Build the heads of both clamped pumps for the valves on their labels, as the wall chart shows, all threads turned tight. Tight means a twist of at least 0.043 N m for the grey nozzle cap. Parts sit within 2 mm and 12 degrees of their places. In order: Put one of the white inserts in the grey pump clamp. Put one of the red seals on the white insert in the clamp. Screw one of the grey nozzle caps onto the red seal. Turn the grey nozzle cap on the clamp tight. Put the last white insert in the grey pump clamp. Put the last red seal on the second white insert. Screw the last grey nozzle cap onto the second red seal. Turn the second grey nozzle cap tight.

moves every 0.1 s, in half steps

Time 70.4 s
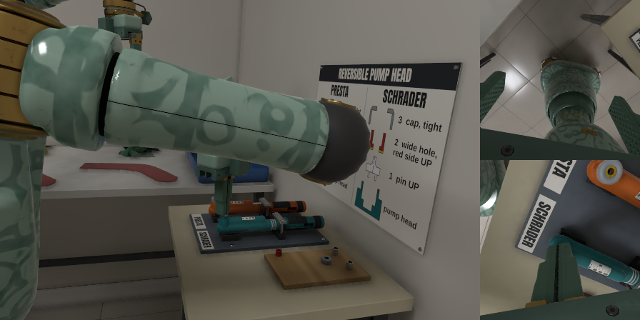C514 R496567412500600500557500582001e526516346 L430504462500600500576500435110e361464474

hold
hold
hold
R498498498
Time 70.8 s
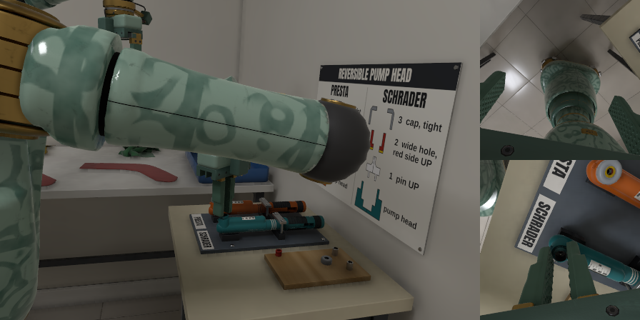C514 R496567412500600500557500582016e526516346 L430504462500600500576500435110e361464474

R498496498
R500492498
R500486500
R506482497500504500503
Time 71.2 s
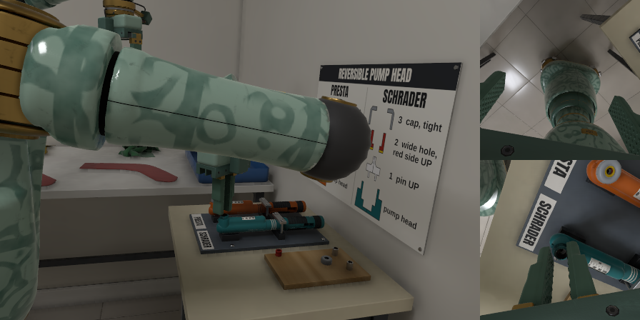C514 R495565412500600500557500582016e526515346 L430504462500600500576500435110e361464474

R516482489500508500500
R533486478500514500500
R551492469500522500500
R566504462500530500500
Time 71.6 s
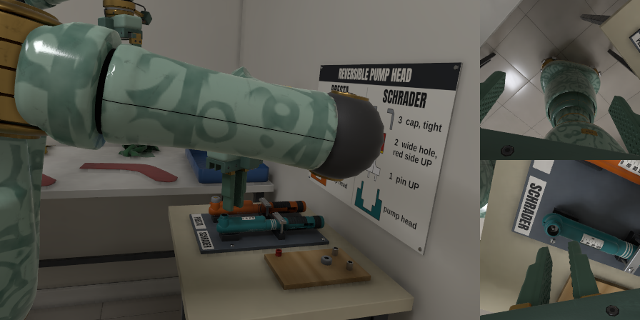C514 R503563408500600500566500575019e528513340 L430504462500600500576500435110e361464474

R575520456500536500500
R574530456500536500500
R564534462500532500500
R548530473500524500500
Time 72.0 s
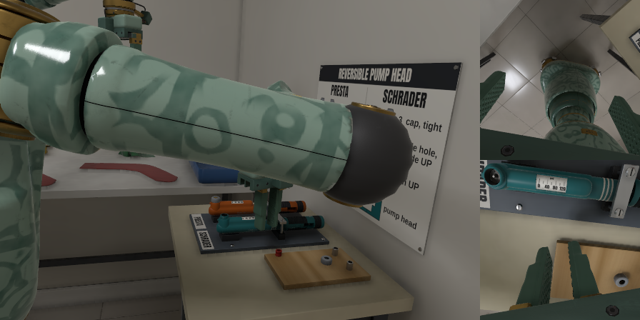C514 R518568399499600500583500556019e529515327 L430504462500600500576500435110e361464474

R531522482500516498500
R516512489500508498500
hold
hold
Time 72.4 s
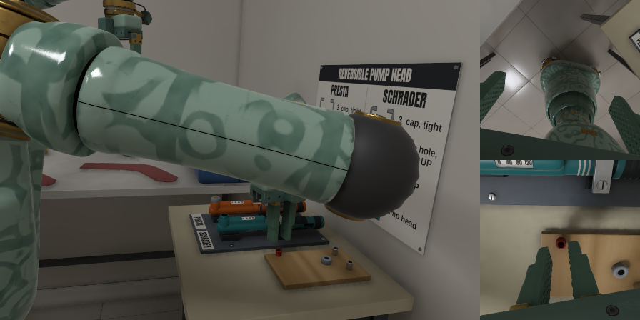C514 R522572396500600500587500549019e528517324 L430504462500600500576500435110e361464474

hold
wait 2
R500506500
R500512502
R498518502
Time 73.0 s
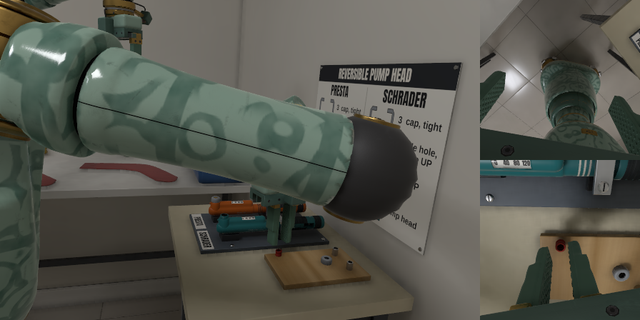C514 R523574397500600500587500549019e528517324 L430504462500600500576500435110e361464474

R498520502
R498518500
R498516500
R500510500
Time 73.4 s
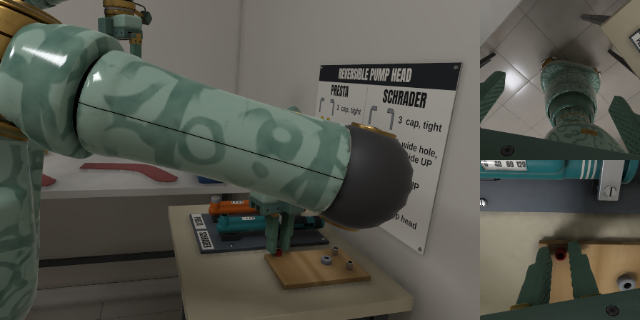C514 R522578397500600500587500549019e528519325 L430504462500600500576500435110e361464474

R500506500
hold
hold
R500500498500502500481
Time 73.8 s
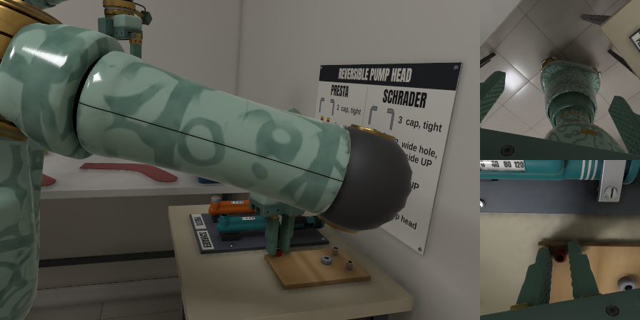C514 R522578397500600500587500549016e528520325 L430504462500600500576500435110e361464474

hold
R500500498500500500500
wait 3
R498496498
R498492498
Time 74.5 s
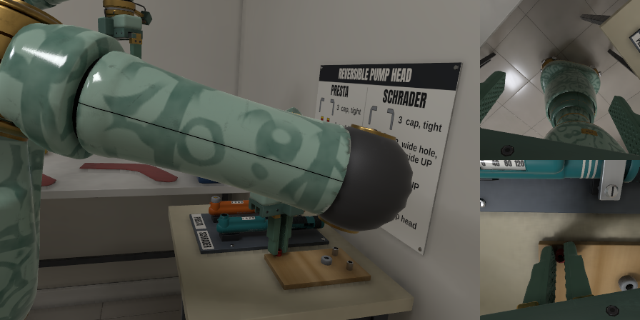C514 R522578397500600500587500549010e528520325 L430504462500600500576500435110e361464474

R500486500
R496480503
R487470506
R474462513
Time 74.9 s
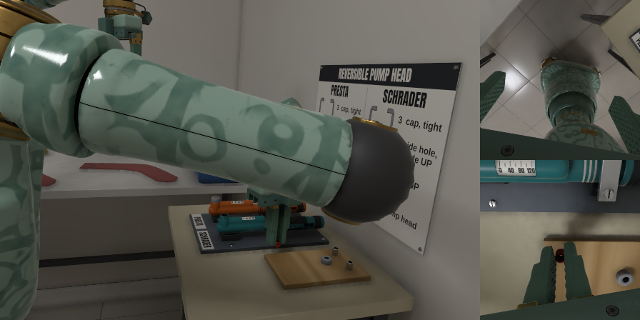C514 R521573398500600500587500549010e528518325 L430504462500600500576500435110e361464474

R458454524
R441450535
R428458541
R424472542
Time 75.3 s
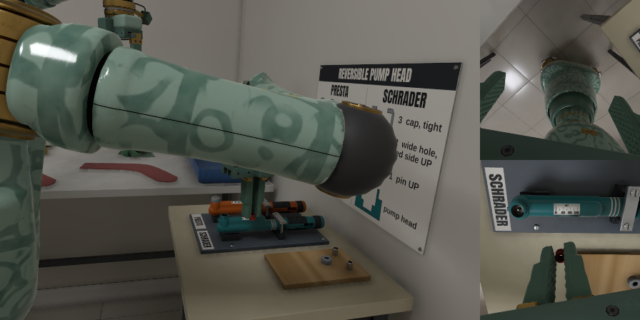C514 R507564406500600500587500549010e528515335 L430504462500600500576500435110e361464474

R432488539
R442502531
R461506521
R478506512
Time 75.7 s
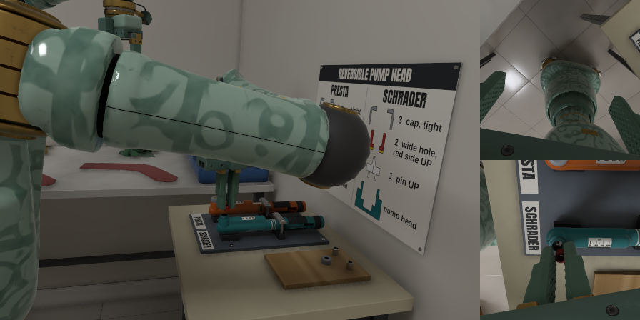C514 R497564412500600500587500549010e526517346 L430504462500600500576500435110e361464474

R491504504
hold
hold
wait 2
R500502500
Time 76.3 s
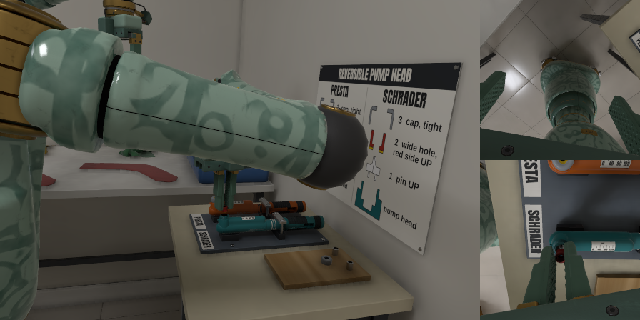C514 R496564412500600500587500549010e526517346 L430504462500600500576500435110e361464474

R500506500
R500508498
R500506498
R500504500
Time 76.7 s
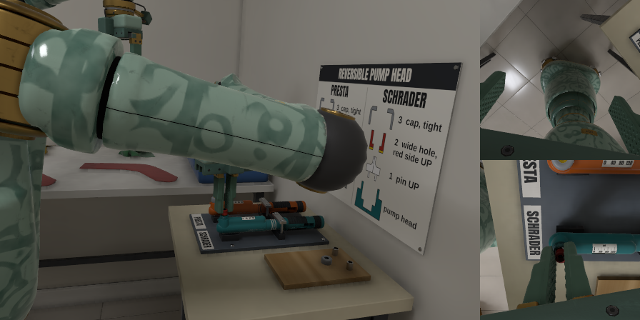C514 R496566412500600500587500549010e525518346 L430504462500600500576500435110e361464474

R500504500
R498504498
R500506498
hold
hold
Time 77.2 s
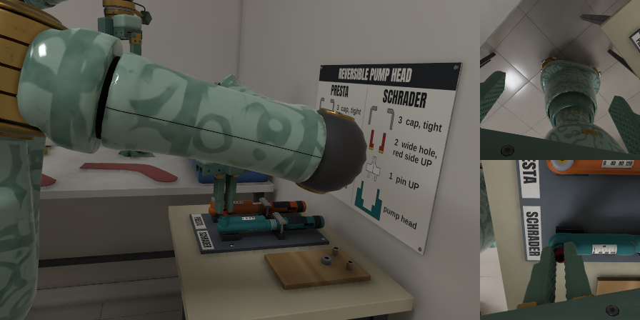C514 R496566412500600500587499549010e525518346 L430504462500600500576500435110e361464474

hold
R500502498
R498498498
R498496498
hold
R500500500
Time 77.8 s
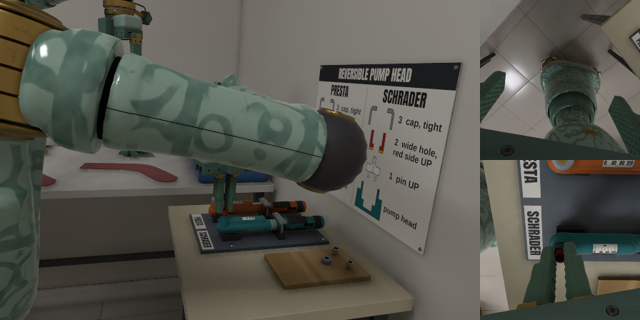C514 R496566412500600500587500549010e525518346 L430504462500600500576500435110e361464474

R500504500
R500504500
R500504498
hold
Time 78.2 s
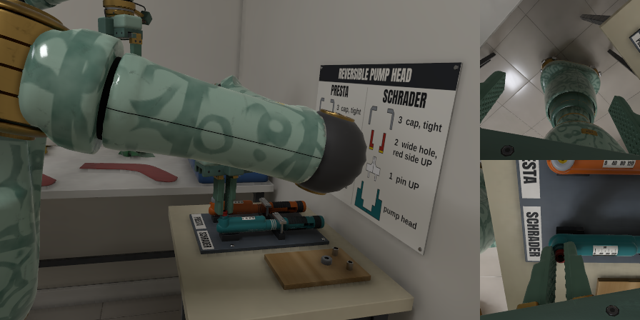C514 R496567412500600500587500549010e525519346 L430504462500600500576500435110e361464474

hold
hold
R500498500500500500510
R500498500500500500508
hold
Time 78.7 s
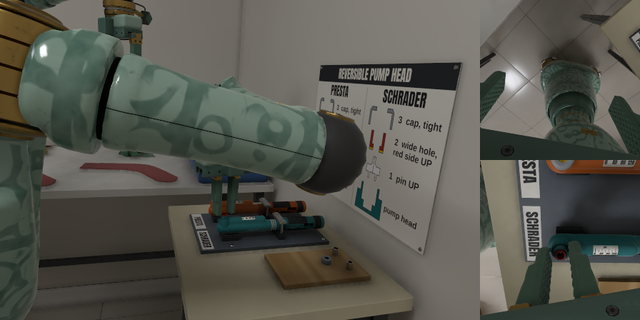C514 R496567412500600500587500549018e525519346 L430504462500600500576500435110e361464474

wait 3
R498498500
R498494498
R500488498
R502484498500496500509
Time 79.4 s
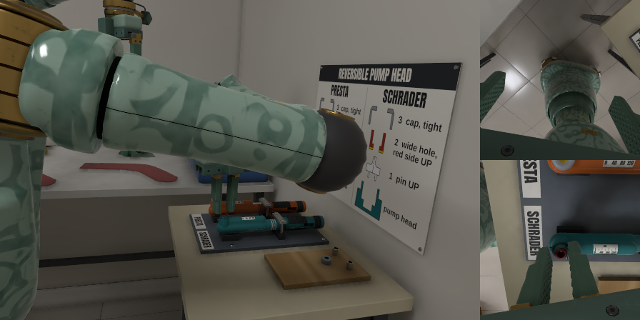C514 R496566412500600500587500549018e525518346 L430504462500600500576500435110e361464474

R509482494500484500500
R521482490500470500500
R538486483500448500500
R551492479500428500500
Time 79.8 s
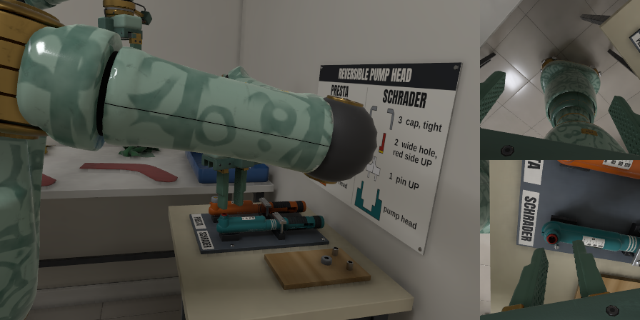C514 R501562410500600500573500568027e527514343 L430504462500600500576500435110e361464474

R562498473500410500500
R570504469500402500500
R572512469500398500500
R574516469502396498500
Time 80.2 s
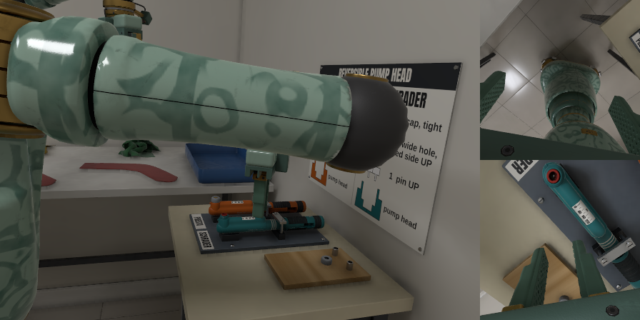C514 R515563404499600500512500599027e529508333 L430504462500600500576500435110e361464474

R572518469502396498500
R570520469500398498500
R572520469500396498500
R570520471500400500500
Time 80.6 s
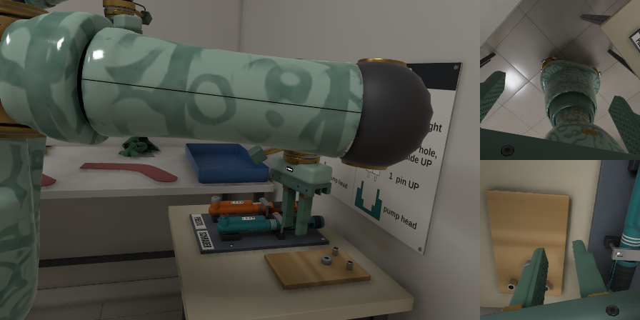C514 R531568397500600500439500579027e530505325 L430504462500600500576500435110e361464474

R562518473500410500500
R551514479502424498500
R538510483502444498500
R521506490500466500500
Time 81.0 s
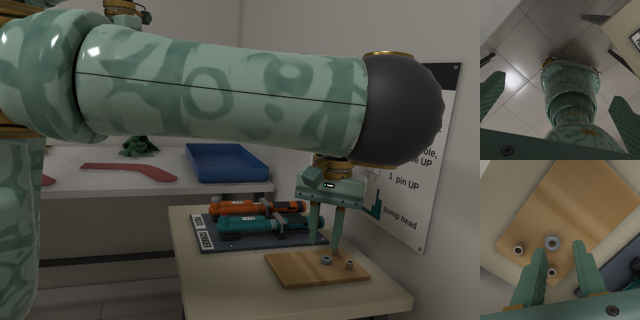C514 R543571392500600500406500534027e530505322 L430504462500600500576500435110e361464474

R509502494500484500500
hold
R500498500
hold
hold
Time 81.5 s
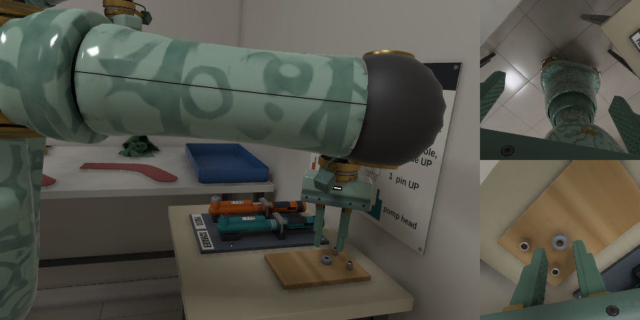C514 R544572392500600500404500527027e530505321 L430504462500600500576500435110e361464474

R500506500
R500514500
R500520500
R498520500
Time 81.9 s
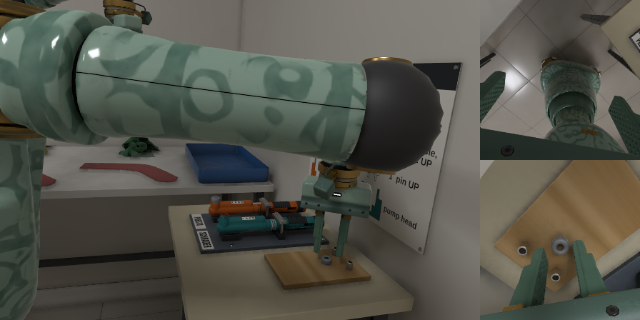C514 R544575392500600500404500527027e530506322 L430504462500600500576500435110e361464474

R498518500
R500516500
R500512500
R500506498
